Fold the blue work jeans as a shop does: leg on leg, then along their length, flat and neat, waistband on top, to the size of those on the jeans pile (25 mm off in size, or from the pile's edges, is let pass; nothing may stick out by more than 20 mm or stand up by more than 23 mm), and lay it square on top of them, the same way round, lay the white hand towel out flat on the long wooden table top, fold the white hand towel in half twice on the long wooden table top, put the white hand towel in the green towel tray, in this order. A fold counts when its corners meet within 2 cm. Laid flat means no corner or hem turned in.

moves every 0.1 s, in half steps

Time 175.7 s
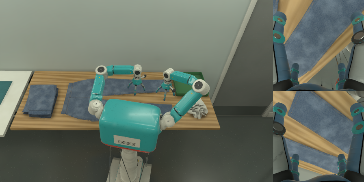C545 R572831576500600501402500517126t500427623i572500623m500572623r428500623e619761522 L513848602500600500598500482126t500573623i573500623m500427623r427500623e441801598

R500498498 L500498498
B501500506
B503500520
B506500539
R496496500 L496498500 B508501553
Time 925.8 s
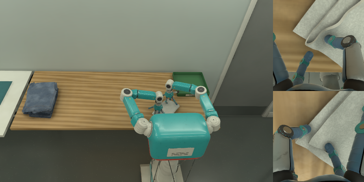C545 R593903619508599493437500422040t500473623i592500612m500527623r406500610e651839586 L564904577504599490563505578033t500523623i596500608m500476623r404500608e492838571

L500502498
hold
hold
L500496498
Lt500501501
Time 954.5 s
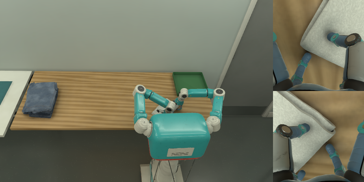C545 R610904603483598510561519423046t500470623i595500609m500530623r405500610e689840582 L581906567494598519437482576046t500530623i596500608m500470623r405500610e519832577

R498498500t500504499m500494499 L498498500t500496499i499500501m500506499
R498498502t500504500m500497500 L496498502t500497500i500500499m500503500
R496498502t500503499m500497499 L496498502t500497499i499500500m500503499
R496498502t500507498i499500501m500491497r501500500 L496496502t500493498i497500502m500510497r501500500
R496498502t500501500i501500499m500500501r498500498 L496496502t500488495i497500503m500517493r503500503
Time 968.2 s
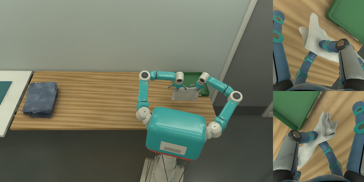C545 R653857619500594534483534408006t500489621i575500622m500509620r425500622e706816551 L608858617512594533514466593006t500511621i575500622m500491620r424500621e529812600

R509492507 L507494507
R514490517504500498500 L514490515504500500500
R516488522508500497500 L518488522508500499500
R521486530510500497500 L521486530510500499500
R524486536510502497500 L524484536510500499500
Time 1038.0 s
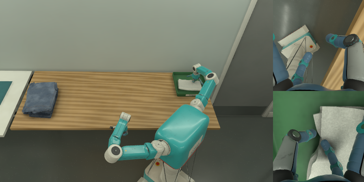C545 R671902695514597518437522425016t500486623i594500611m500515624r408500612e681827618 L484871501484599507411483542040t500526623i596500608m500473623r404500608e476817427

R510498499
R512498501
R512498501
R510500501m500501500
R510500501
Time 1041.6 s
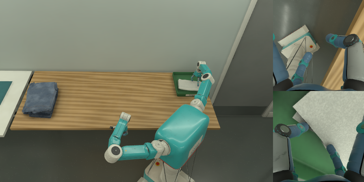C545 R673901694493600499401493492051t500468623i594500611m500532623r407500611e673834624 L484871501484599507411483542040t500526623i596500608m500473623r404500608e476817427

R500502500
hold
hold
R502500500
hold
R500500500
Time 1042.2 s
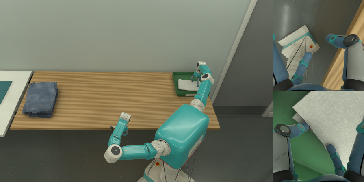C545 R673901695493600499401493492051t500468623i594500611m500532623r407500611e673834624 L484871501484599507411483542040t500526623i596500608m500473623r404500608e476817427

R500502500
R500504500
R500504500500502500500
R502504500
R502504498500500498500
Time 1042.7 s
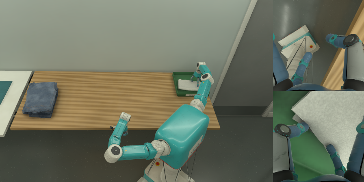C545 R673903695493600499401493493051t500468623i594500611m500532623r407500611e673835624 L484871501484599507411483542040t500526623i596500608m500473623r404500608e476817427

hold
R500500500
hold
hold
R502500500
hold
Rt500500499
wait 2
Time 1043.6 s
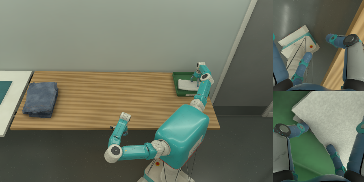C545 R673903695494600499400494493051t500468622i594500611m500532623r407500611e672835624 L484871501484599507411483542040t500526623i596500608m500473623r404500608e476817427

hold
R504500500t500496501m500504500
R506500497t500494501m500506500
R506500497t500492501m500507500
R508500499t500493500m500507500
R508500499t500493500m500508500
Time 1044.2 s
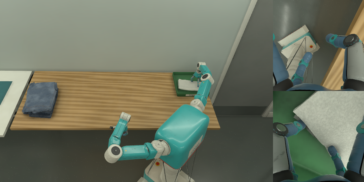C545 R674903695494600499400494493063t500461623i594500611m500538623r407500611e673835624 L484871501484599507411483542040t500526623i596500608m500473623r404500608e476817427

R506500499t500494500m500509500
R506498499t500498500m500509500
R504498498
Rt500501500
R502498500t500503499i502500498m500496500r498500498
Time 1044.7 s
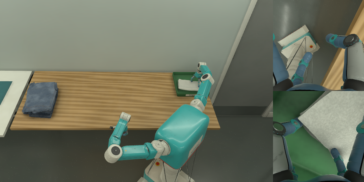C545 R675903694494600499400494493076t500457623i594500611m500546623r407500611e673835624 L484871501484599507411483542040t500526623i596500608m500473623r404500608e476817427

Rt500507499i499500500m500488499r500500499
Rt500507499i496500503m500486499r503500502
Ri495500504r504500503
Rt500504500
Ri501500499m500497500
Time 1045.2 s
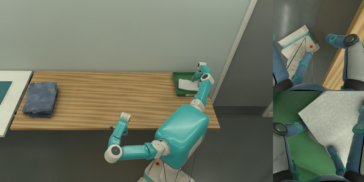C545 R675903694494600499400493493057t500464622i587500616m500534622r413500616e673835624 L484871501484599507411483542040t500526623i596500608m500473623r404500608e476817427

Ri503500498m500498501r497500497
Ri504500497m500499501r495500496
Ri505500496r494500495
R502496500i504500496r493500495
R502494500i504500497r493500495
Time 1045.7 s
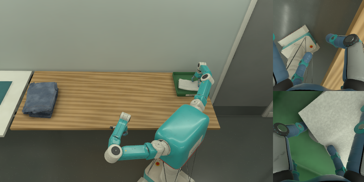C545 R675903694494600499400494493055t500466622i590500614m500534623r412500615e673835624 L484871501484599507411483542040t500526623i596500608m500473623r404500608e476817427

R500492500r494500495
R500490502502500498500t500500501m500499500
R500488504504498498500i503500497
R501488506504494496500
R499486510504492496500
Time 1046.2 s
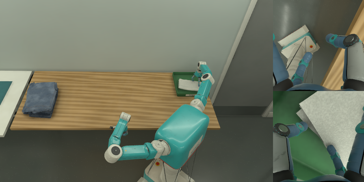C545 R675901695495600501400495491054t500466623i593500612m500533623r406500611e673834624 L484871501484599507411483542040t500526623i596500608m500473623r404500608e476817427

R499486510506492495500t500497500i504500496m500504500r497500498
R499486506506490495500t500491500m500509500
R502484502506482495500t500492500
R502484500506474497500
R500484498506470497500r499500499
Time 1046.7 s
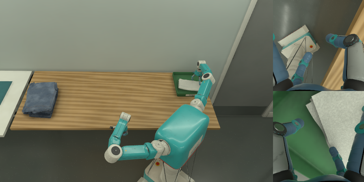C545 R675898697499600506403500476070t500458623i592500612m500541623r405500610e675832622 L484871501484599507411483542040t500526623i596500608m500473623r404500608e476817427

R502482498504470498500
R502480498504472498500
R502482498504476498500
R502484496504478500500
R502486496504482500500
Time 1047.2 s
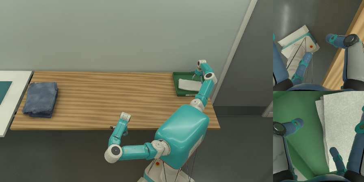C545 R675893697499600509412504453071t500458623i592500612m500542623r405500610e678828620 L484871501484599507411483542040t500526623i596500608m500473623r404500608e476817427

R502488498502488500500
R500492498502492500500
hold
hold
hold
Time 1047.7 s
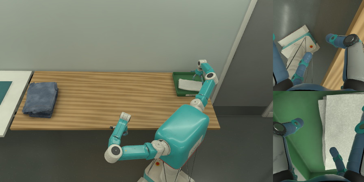C545 R675892696499599511415505447071t500458623i592500612m500542623r405500610e679827619 L484871501484599507411483542040t500526623i596500608m500473623r404500608e476817427

R502492498500498500500 Lt500509500m500492500
R499482494500496498500 Lt500517500m500483500
R497470488502492498500 Lt500524500m500476500
R494462485504488500500 Lt500526500m500473500
R492450481504486500500 Lt500527500m500472499
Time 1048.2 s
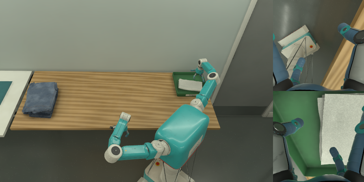C545 R674885694499599513419507442071t500458623i592500612m500542623r405500610e682825616 L484871501484599507411483542095t500555624i596500608m500446624r404500608e476817427

R490444479504484498500t500496500m500504501 Lt500521500m500477499
R485446475504482498500t500488500m500513501
R483452474504482498500t500480500m500520500 Lt500506499
R483460474504482498500t500475500m500525500 Lt500502500
R483468472502482498500t500483500m500520499
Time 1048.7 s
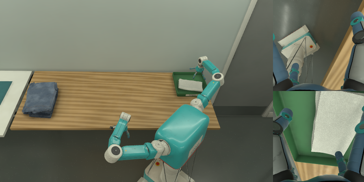C545 R670873687500599517430512429119t500433624i592500612m500566624r405500610e689820609 L484871501484599507411483542126t500573623i596500608m500427623r404500608e476817427

R481476470502482498500
R479482468500482498500t500496499
R476484466500482498500
R474484464500482500500t500499500e516500482
R472486465500480500500e516504484
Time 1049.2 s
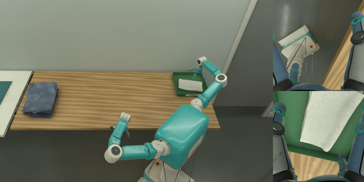C545 R664869679499598518443514419126t500427623i592500612m500573623r405500610e693818603 L484871501485599507411483542126t500573623i596500608m500427623r404500608e476817427

R470486465500480498500
R468486463500482498500
R466486461500482498500
R462486460500482498500
R461488458500482500500
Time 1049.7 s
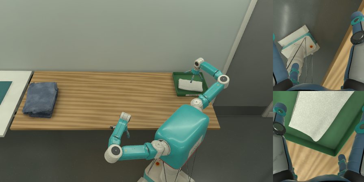C545 R654865668498598518459516410126t500428623i592500612m500573623r405500610e696817600 L484871501484599507411483542126t500573623i596500608m500427623r404500608e476817427

R459488458500482500500
R455490456500482498500
R453490455500482498500
R453490455500482498500
R451490453500482498500
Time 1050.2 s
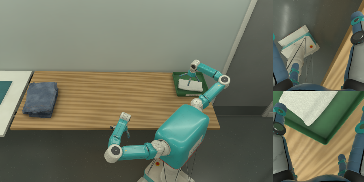C545 R642863657497598518475517405126t500428623i592500612m500573623r405500610e697817598 L484871501484599507411483542126t500573623i596500608m500427623r404500608e476817427

R447490451498482500500
R445492451498482500500
R444492449500480498500i502500498
R442492448500480498500
R440492446500482498500
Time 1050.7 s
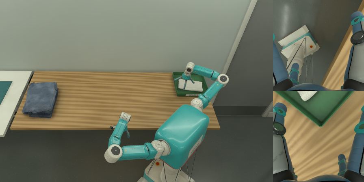C545 R626862643496598517492517402126t500428623i591500613m500573623r405500610e694816602 L484871501484599507411483542126t500573623i596500608m500427623r404500608e476817427

R438494446500482498500i502500498
R436494444500482498500
R432494443500482500500
R431496441500482500500i504500497
R434496443500482498500
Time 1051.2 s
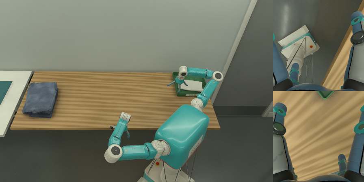C545 R608861628494598517509517402126t500428623i591500613m500573623r405500610e684817612 L484871501484599507411483542126t500573623i596500608m500427623r404500608e476817427

R436496446500484498500
R445496453500486498500i503500497e443498534
R456498460500488500500i503500497
R469496471500492500500i503500497
R480498482500494500500
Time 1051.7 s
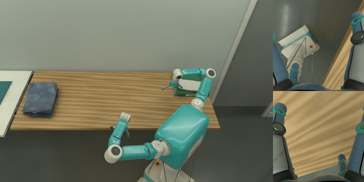C545 R595861618494598516520517404126t500428623i593500611m500573623r405500610e670817620 L484871501484599507411483542126t500573623i596500608m500427623r404500608e476817427

R491498491
R498498496
hold
hold
hold
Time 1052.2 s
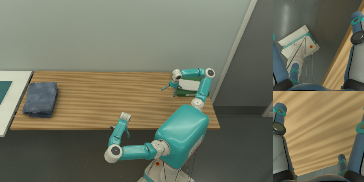C545 R594861617494598516521517404126t500428623i593500611m500573623r405500610e669817621 L484871501484599507411483542126t500573623i596500608m500427623r404500608e476817427

hold
hold
hold
hold
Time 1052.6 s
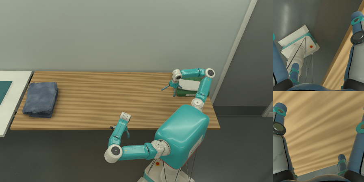C545 R594861617494598516521517404126t500428623i593500611m500573623r405500610e669817621 L484871501484599507411483542126t500573623i596500608m500427623r404500608e476817427

hold
hold
hold
hold
hold
hold
hold
hold
hold
Ri503500497
done
